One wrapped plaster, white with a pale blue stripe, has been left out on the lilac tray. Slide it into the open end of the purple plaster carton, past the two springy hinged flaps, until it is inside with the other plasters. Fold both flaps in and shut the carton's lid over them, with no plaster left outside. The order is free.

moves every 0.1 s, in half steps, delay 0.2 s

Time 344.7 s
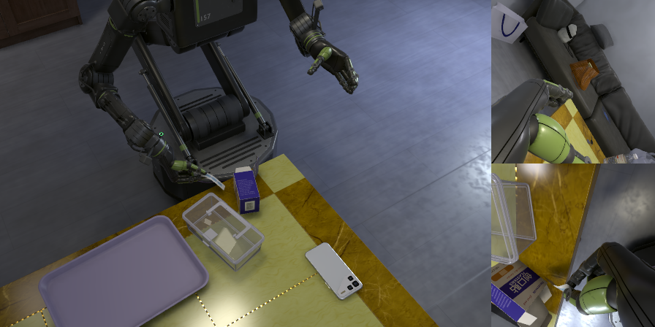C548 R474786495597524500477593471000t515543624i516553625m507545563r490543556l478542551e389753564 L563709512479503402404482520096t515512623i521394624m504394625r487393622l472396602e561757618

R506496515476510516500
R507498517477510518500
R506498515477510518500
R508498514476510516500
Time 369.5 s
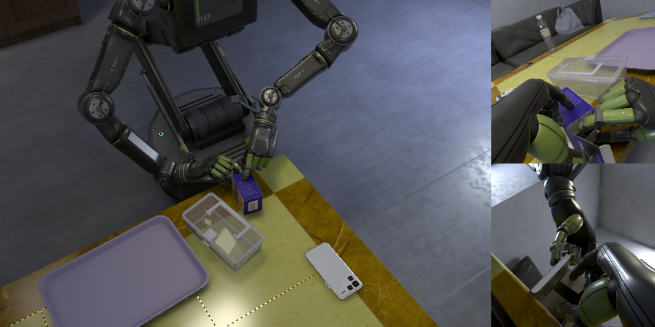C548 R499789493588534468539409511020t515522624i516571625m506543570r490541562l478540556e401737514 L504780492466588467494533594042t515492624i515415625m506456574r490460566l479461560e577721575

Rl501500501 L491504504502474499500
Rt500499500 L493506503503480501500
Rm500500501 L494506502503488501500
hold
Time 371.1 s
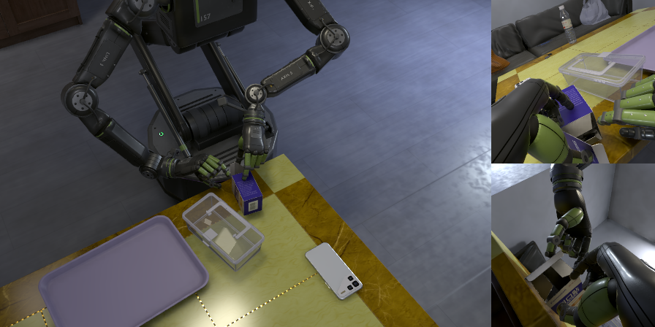C548 R487789491578546459555417512023t515520624i515573625m507543574r490540566l479539559e389729514 L502780492474588461476533591042t515493624i515415625m506456574r490460566l479461560e572726574

Li500504501
hold
hold
hold
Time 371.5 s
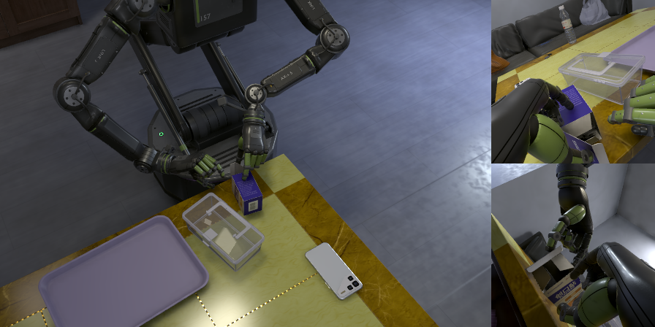C548 R484789491575550456559421512023t515520624i515574625m507543574r490540566l479539560e387726515 L502780492474588461476533591042t515492625i515414626m506456574r490460566l479461560e572726574

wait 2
R500498500500502500500
R500500500 Lt502499499
R500500500
Li500503499
hold
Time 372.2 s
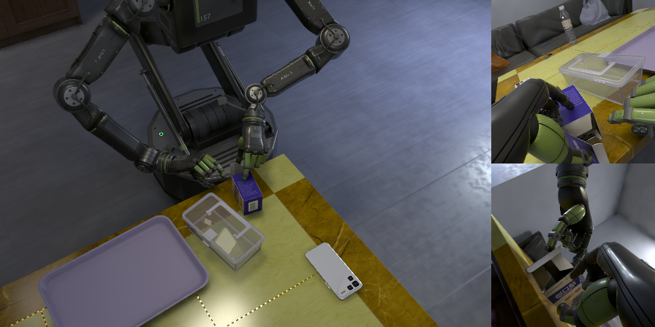C548 R484789491575550456559420511023t515520624i515574625m507543574r490540566l479539560e387727515 L502780492474588461476533591042t515492625i515414626m506456574r490460566l479461560e572726574

Lt501499500
Li499503500
L501504502500498500500t499499500i499508500
L500504500496496500500i500507500
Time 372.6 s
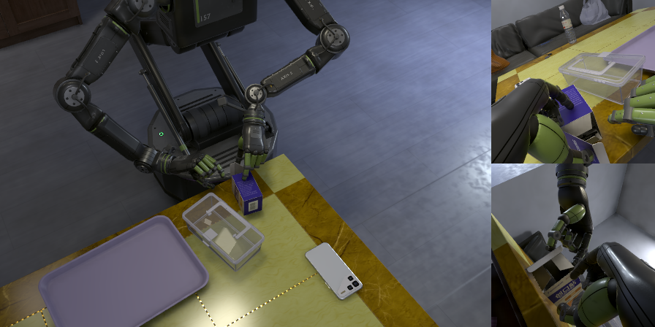C548 R484789491575550456559420511023t515520624i515574625m507543574r490540566l479539560e387727515 L502780492474588461476533591042t516492624i515414625m506456574r490460566l479461560e572726574

L500506496489492500500e489518504
L500508494482488499500
L498508494482488499500i500506500
L498506494485492500500i499505501
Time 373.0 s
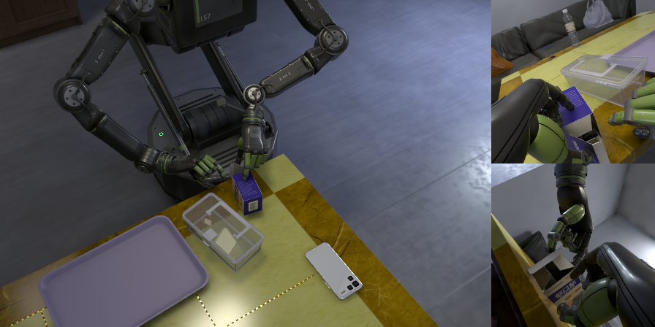C548 R484789491575550456559420511023t515520624i515574625m507543574r490540566l479539560e387727515 L502780491476586455473539588040t515492624i515418625m506456574r490460566l479461560e570730575

L500504496491494499500
Lt500499500i500501500
Lt501493500i501505499m500500499r500500499l500500499
L500504500501500502500t501490500i501507499m500500497r500500497l501500497
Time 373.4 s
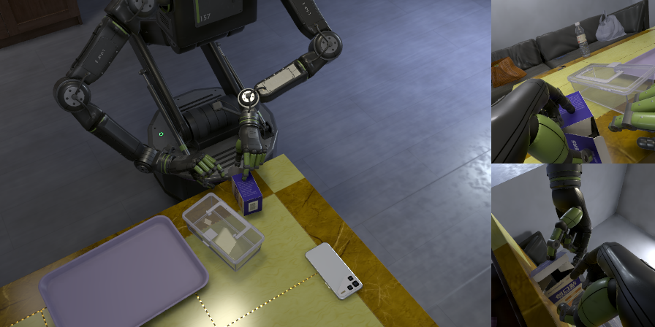C548 R484789491575550456559420511023t515520624i515574625m507543574r490540566l479539560e387727515 L502780489480581445469548582038t515492624i515422626m506456574r490460566l479461560e567734576

L500502500
L501502502t500493500i500508499m500500497r500500497
Lt500495500i500508499m500500497r500500497l500500498
Lt500495500i500509499m500500497l500500498
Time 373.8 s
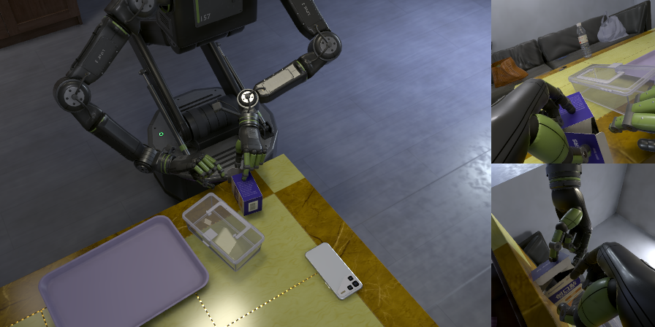C548 R484789491575550456559420511023t515520624i515574625m507543574r490540566l479539560e387727515 L502780489479581445469548582030t515484624i516423625m506456571r491460563l479461557e567734577

Lm500500497r499500497l500500498
Lt500495499i500509499m500500497r499499498l500499498
hold
R502498499 Lt500496499i500509499r500499499
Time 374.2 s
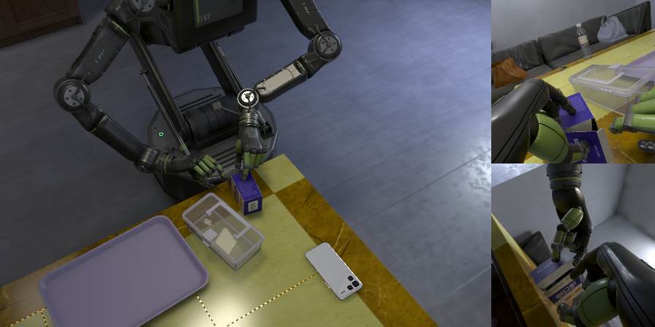C548 R484789491575550456559420511023t515520624i515574625m507543574r490540566l479539560e387727515 L502780489479581445469548582025t515481624i515426625m506456568r490460561l479461555e567734577

R504498500503500501500 Li501509499r500499499l500499499
R505498502 L502506499t501497500i501509499
R505498502503502501500
R504498500505502502500 L502506499t500496500
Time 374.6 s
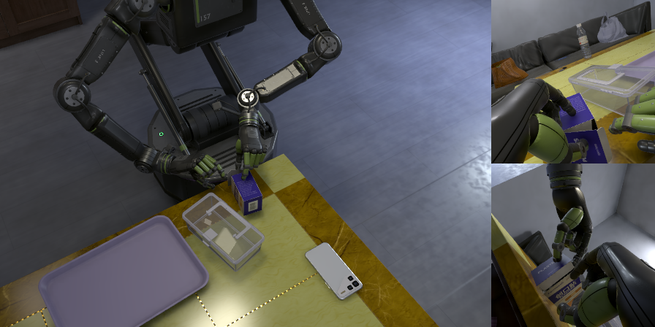C548 R485789491575550457560421511023t515520624i515574625m507543574r490540566l479539560e387727515 L502780489479581445469548582022t515479623i515427625m506456566r490459559l478459553e567734577

R504498500 Li500508499
hold
Lt500495500i500509499
Lm500499499
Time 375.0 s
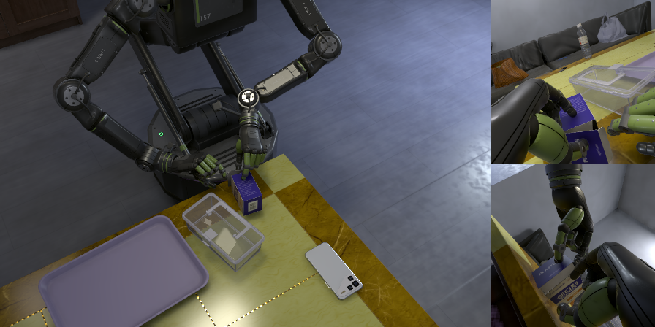C548 R485789491574552457561421508023t515520624i515574625m507543574r490540566l479539560e387726515 L502779489479581445469548582021t515479624i515429625m506456566r490458558l478459553e567734576

Lt500499500i500506499
Lm500500501r500500501l501501501
R504500499 Lt500501500i500505500m500501503r500500502l501501502
R507500497 Lm500501504r500501503l501501503
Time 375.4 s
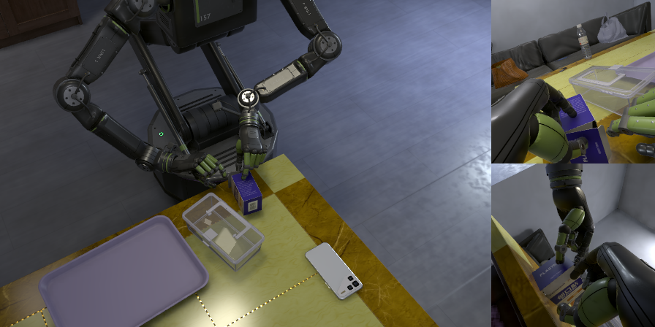C548 R485789491574552457561421508023t515520624i515574625m507543574r490540566l479539560e387726515 L502779488479581445469548582019t515477624i515430625m506455566r490458559l478459553e567734576

R509500496 Li500504500r500501503
R511500496 Li500500499m500500503r500501503l500501502
R513498495 Li500499499
R512498497 Lm500500502l500500502
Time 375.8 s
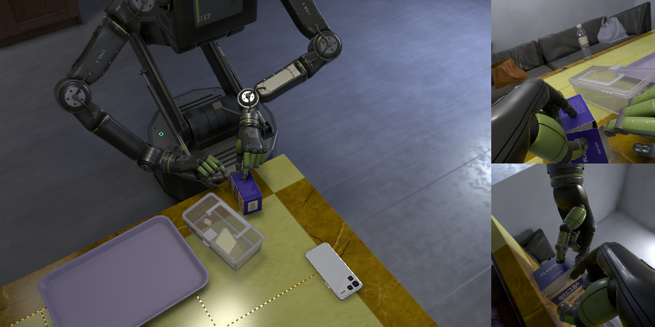C548 R487790490574552457561421508023t515520624i515573625m507543574r490540566l479539560e388727514 L502779489479581445469548582020t515477624i515429626m506457570r490459562l479460556e567734576

R510498498t500499501 Lm500500502r500500501
R508500499 Lt500502500i500499500m500500502r500500502l500500502
Ri500501501 Lm500500502r500500502
Ri500502501 Lm500500502r500500502
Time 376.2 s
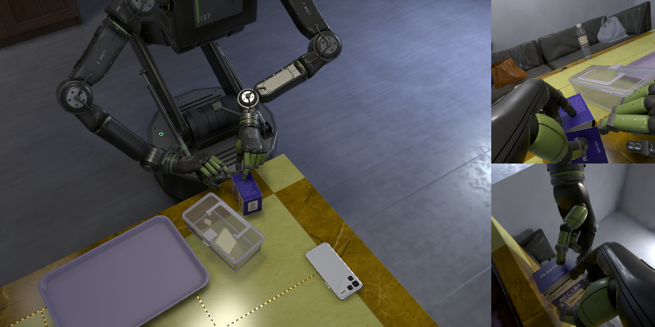C548 R489790490574552457561421508023t515519624i515573625m507543574r490540566l479539560e389728514 L502780489479581445469548582021t515478624i515428625m506457572r490460564l479460558e567734576

Li500500501
hold
Li499501501
Li499502500
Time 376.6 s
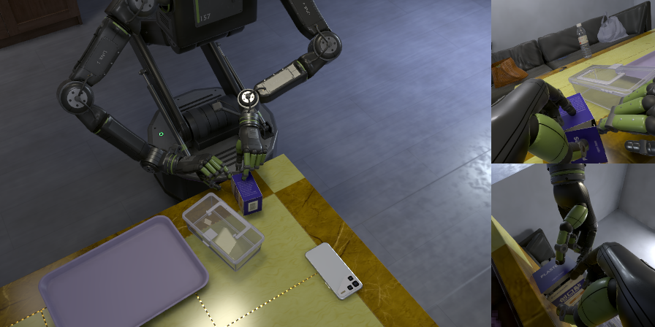C548 R489790490574552457561421508024t515519625i515573626m507543574r490540566l479539560e389728514 L502780489479581445469548582023t515479624i515426626m506457574r490460566l478461559e567734576

Ri499502500 Li499503500
hold
Li500504499
hold
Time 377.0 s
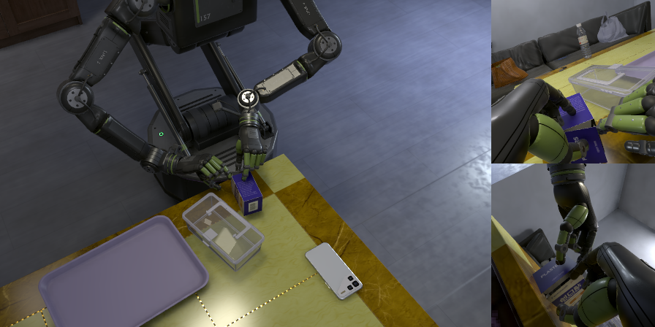C548 R489790490574552457561421508024t515519625i515574626m507543574r490540566l479539560e389728514 L502780489479581445469548582023t515479624i515425626m506457574r490460566l478461559e567734576

Li500504499
Ri500501500 Li500505499
hold
hold
Lt500497500i500506499
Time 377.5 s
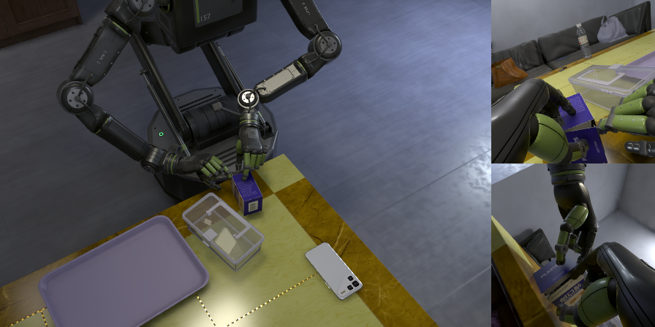C548 R489790490574552457561421508024t515519625i515574626m507543574r490540566l479539560e389728514 L502780488479581445469548582023t515479624i515426625m506457574r490460566l478461559e567734576

Lt500494500i500508500
Ri501501500 Lt501494499i501507499m500500499r500500499
Lt501489498i502513498m500500497r500500497l501500498
Lt501495499i501508498
L501504502t500495499i500509498m500500497r500500497l501500497
